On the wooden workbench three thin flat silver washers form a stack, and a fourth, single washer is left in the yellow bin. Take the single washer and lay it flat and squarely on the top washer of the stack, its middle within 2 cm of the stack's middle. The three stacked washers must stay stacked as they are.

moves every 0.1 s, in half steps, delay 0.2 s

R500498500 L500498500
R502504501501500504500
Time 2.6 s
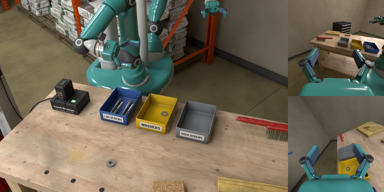C538 R486634488595507470470543415096e476598552 L589645604493507400400499507096e534604682

R507512502501498510500
R513522503502496518500
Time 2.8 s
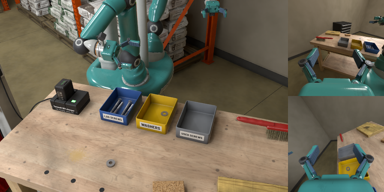C538 R486634488595507470470543415096e476598552 L589645604493507400400499507096e534604682

R519532503503494528500
R524538504504492534500
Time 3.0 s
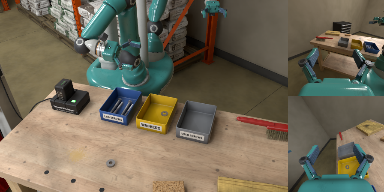C538 R488636489595512471469542415096e476598553 L589645604493507400400499507096e534604682

R524540506505494536500
R522542507505494536500
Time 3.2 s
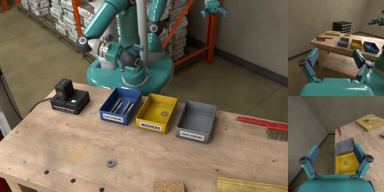C538 R491642489593527475466538414096e477598557 L589645604493507400400499507096e534604682

R522540507504492534500
R524540504504492534500
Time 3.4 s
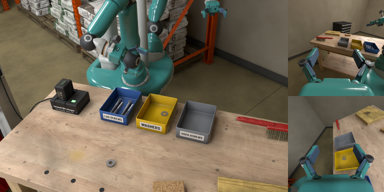C538 R493645490590537477463536414096e477598559 L589645604493507400400499507096e534604682

R524540504503494536490
R524540506503494536500
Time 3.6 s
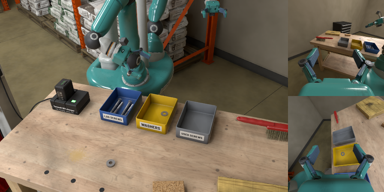C538 R496651490584551481461532413096e474597564 L589645604493507400400499507096e534604682

R522538507504494534479
R522538505504494534500
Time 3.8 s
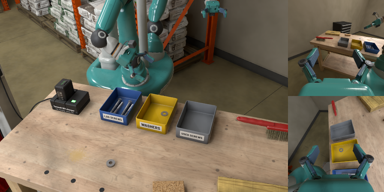C538 R499655491578560483460528413096e473597565 L589645604493507400400499507096e534604682

R522540505505494536476
R522540507505492536500
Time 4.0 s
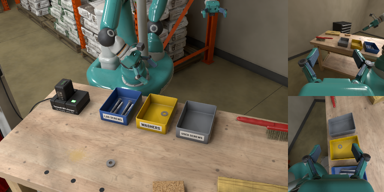C538 R501660491570570486459524412083e468597568 L589645604493507400400499507096e534604682

R522540505504492534490
R520540505503494534500
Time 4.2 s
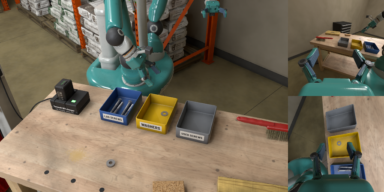C538 R504664492560579489458520411065e463598567 L589645604493507400400499507096e534604682

R520540505503494534484
R519540503504494534500
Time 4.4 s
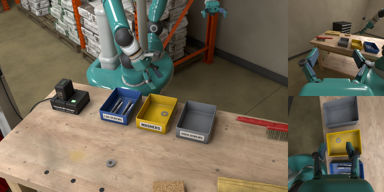C538 R506669492549587492458516410055e458599564 L589645604493507400400499507096e534604682

R517542504504494534500
R516542504504494534500
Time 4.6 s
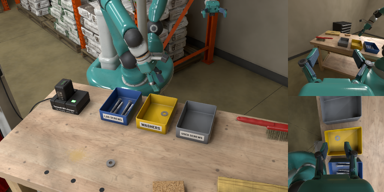C538 R509674493538592494459511409044e455600559 L589645604493507400400499507096e534604682

R511540503504494534500
R509536502503494530500
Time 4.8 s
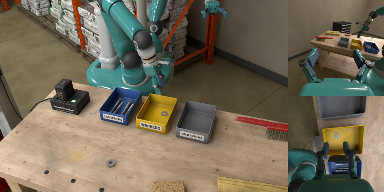C538 R511679493525597497460507409044e455600553 L589645604493507400400499507096e534604682

R507530502502494524500
R502520501502496516500
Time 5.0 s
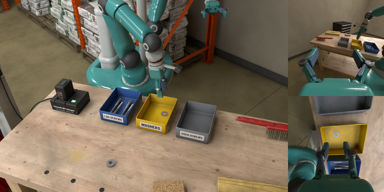C538 R512684494510599499462503408044e460601544 L589645604493507400400499507096e534604682

R500512502501498510500
R498506500500500506500
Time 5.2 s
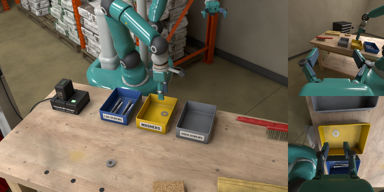C538 R513687494504600499463501407044e461602542 L589645604493507400400499507096e534604682

R498502500
hold
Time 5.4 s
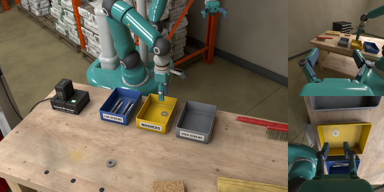C538 R513688494500600499464500407044e463602539 L589645604493507400400499507096e534604682

hold
hold
hold
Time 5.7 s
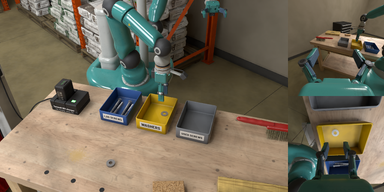C538 R513688494500600500464500407044e464602539 L589645604493507400400499507096e534604682

R500496502
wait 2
R500500500
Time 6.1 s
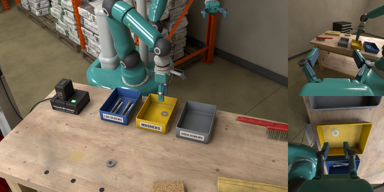C538 R513688494500600500464500407044e463602539 L589645604493507400400499507096e534604682

R502514500
R506534499
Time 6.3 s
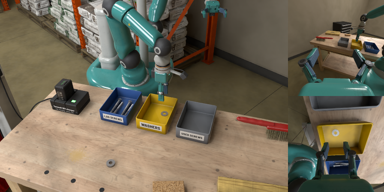C538 R513688494500600499464500407044e463602539 L589645604493507400400499507096e534604682

R508556498
R506570499
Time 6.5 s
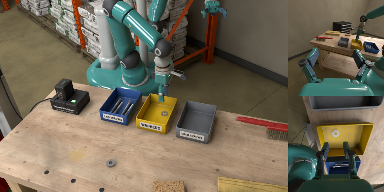C538 R513691494500600500464500407044e464602539 L589645604493507400400499507096e534604682

R502568500
R500558500500500500500
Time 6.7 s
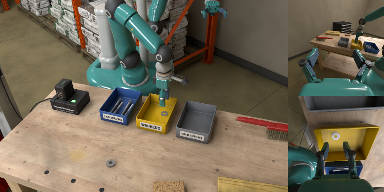C538 R514698494500600500464500407044e466603536 L589645604493507400400499507096e534604682

R499546502
R500534502
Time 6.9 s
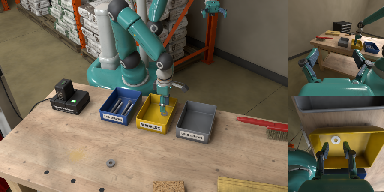C538 R514706494500600500464500407044e469604532 L589645604493507400400499507096e534604682

R500522500
R498514500
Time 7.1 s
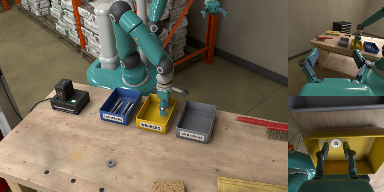C538 R514711494500600500464500407044e472605530 L589645604493507400400499507096e534604682

hold
hold
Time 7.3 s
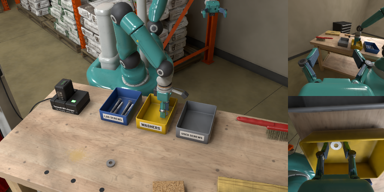C538 R515713494500600500464500407044e473606528 L589645604493507400400499507096e534604682

hold
R500500500500498500490
R500498500500498500490
R498498500500500500482
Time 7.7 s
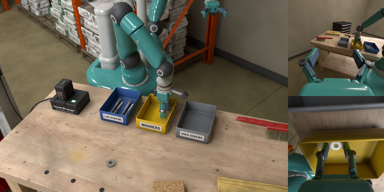C538 R515713494500600500464500407044e473606528 L589645604493507400400499507096e534604682

hold
hold
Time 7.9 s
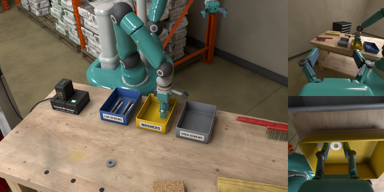C538 R515713494500600500464500407041e473606528 L589645604493507400400499507096e534604682

R500500500
hold
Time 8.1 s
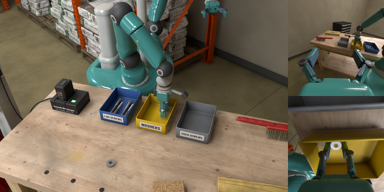C538 R514713494500600500464500407034e473606528 L589645604493507400400499507096e534604682

hold
R500482500
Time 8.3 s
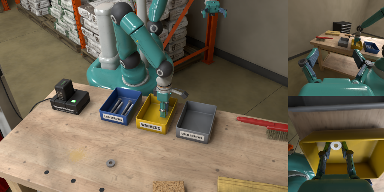C538 R514713494500600500464500407033e473606528 L589645604493507400400499507096e534604682

R500460498
R495430495
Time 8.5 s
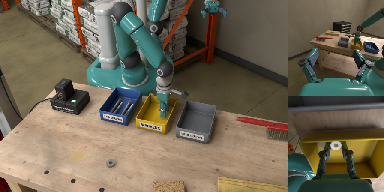C538 R514713494500600500464500407033e473606528 L589645604493507400400499507096e534604682

R486410487
R468416465500504500500
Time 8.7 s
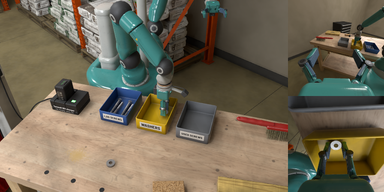C538 R515709494500600500464500407033e471605530 L589645604493507400400499507096e534605682

R450436442500510502500
R453464446502510501500
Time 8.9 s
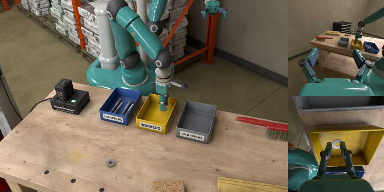C538 R513699492501600500464500407026e467604535 L589645604493507400400499507096e534604682

R477486473
hold
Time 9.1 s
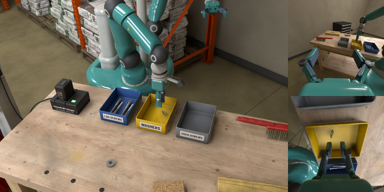C538 R508692486500600500461500408026e466603536 L589645604493507400400499507096e534605682

hold
R500498500500500500500
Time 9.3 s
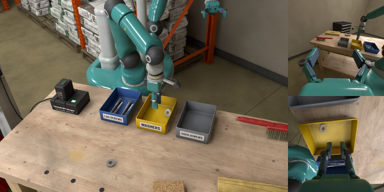C538 R505690483500600501459501409026e466603536 L589645604493507400400499507096e534605682

hold
hold
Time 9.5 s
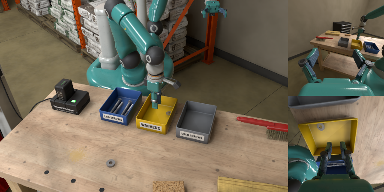C538 R505690483500600501459501409026e466603536 L589645604493507400400499507096e534604682

hold
R513500511500498500518
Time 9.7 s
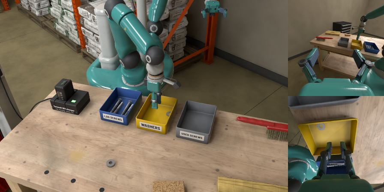C538 R505690483500600501459501409026e466603536 L589645604493507400400499507096e534604682

R531502523
R551510537500496500500
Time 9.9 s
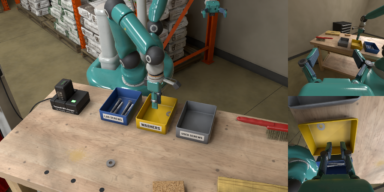C538 R505690483500600501459501409026e466603536 L589645604493507400400499507096e534604682

R563522546498494500500
R553542538498494500500
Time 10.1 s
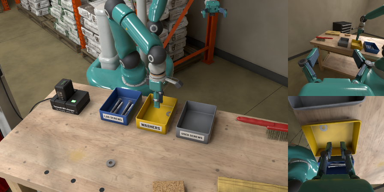C538 R510691486500600501460501408033e467603535 L589645604493507400400499507096e534604682

R533560523500496500500
R513564511
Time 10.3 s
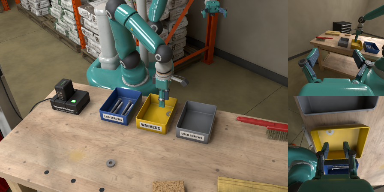C538 R517695491500600500462499407044e469604533 L589645604493507400400499507096e534604682

R503558503
R500546500
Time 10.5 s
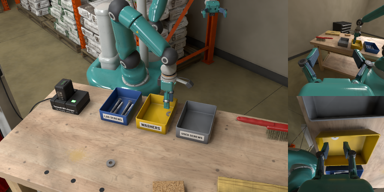C538 R520702493499600500464500407044e473605530 L589645604493507400400499507096e534604682

R498536500
R498524500
